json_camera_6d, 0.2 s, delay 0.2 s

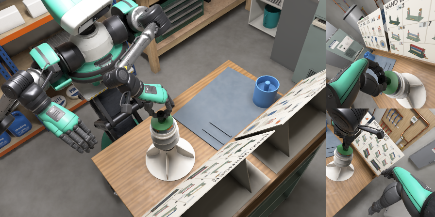R -255 80 852, 12 60 79, 85 34 -39, 96, tips 15 -12 123, 21 106 124, 4 106 125, -13 107 122, -28 104 102. L -9 19 973, 13 60 79, -98 19 1, 21, tips 15 -28 124, 24 -64 125, 6 -65 125, -10 -43 56, -22 -42 51. Base. Camera 1964, -12 -60 -79
{"right": {"position": [-0.255, 0.080, 0.852], "rotation": [0.505, -0.721, 0.474, 0.855, 0.343, -0.390], "gripper": 0.096, "thumb": [0.015, -0.012, 0.123], "index": [0.021, 0.106, 0.124], "middle": [0.004, 0.106, 0.125], "ring": [-0.013, 0.107, 0.122], "little": [-0.028, 0.104, 0.102]}, "left": {"position": [-0.009, 0.019, 0.973], "rotation": [0.146, 0.779, -0.610, -0.981, 0.192, 0.011], "gripper": 0.021, "thumb": [0.015, -0.028, 0.124], "index": [0.024, -0.064, 0.125], "middle": [0.006, -0.065, 0.125], "ring": [-0.010, -0.043, 0.056], "little": [-0.022, -0.042, 0.051]}, "base": [0.000, 0.000, 0.000]}

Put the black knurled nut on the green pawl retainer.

{"right": {"position": [-0.255, 0.080, 0.852], "rotation": [0.505, -0.721, 0.474, 0.855, 0.343, -0.390], "gripper": 0.096, "thumb": [0.015, -0.012, 0.123], "index": [0.021, 0.106, 0.124], "middle": [0.004, 0.106, 0.125], "ring": [-0.013, 0.107, 0.122], "little": [-0.028, 0.104, 0.102]}, "left": {"position": [-0.009, 0.023, 0.976], "rotation": [0.151, 0.800, -0.581, -0.980, 0.198, 0.019], "gripper": 0.007, "thumb": [0.017, -0.040, 0.121], "index": [0.023, -0.059, 0.124], "middle": [0.006, -0.058, 0.123], "ring": [-0.011, -0.042, 0.056], "little": [-0.021, -0.042, 0.051]}, "base": [0.000, 0.000, 0.000]}
